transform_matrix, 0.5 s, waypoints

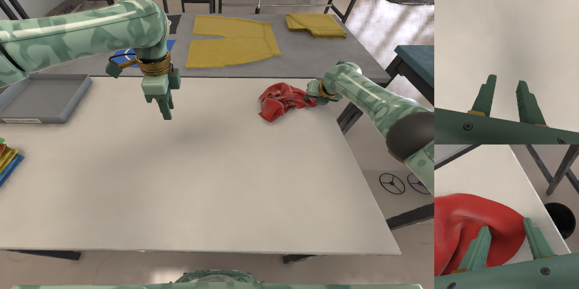R 745 -387 17, 54 -12 -83, -26 -97 -3, 48. L 528 130 164, 0 0 -100, 100 1 0, 30. Base. Head 0 54. Camera 158 0 516, 59 0 -81, 0 -100 0
right matrix: 0.799 -0.260 0.542 0.745 -0.230 -0.965 -0.124 -0.387 0.556 -0.025 -0.831 0.017; gripper: 0.048
left matrix: -0.014 1.000 -0.004 0.528 1.000 0.014 -0.001 0.130 -0.001 -0.004 -1.000 0.164; gripper: 0.030
base: 0.000 0.000 0.000
head: -0.002 0.942

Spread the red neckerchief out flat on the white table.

right matrix: 0.838 -0.337 0.429 0.720 -0.322 -0.940 -0.109 -0.386 0.440 -0.047 -0.897 0.008
left matrix: -0.014 1.000 -0.005 0.528 1.000 0.014 0.000 0.130 0.000 -0.005 -1.000 0.164
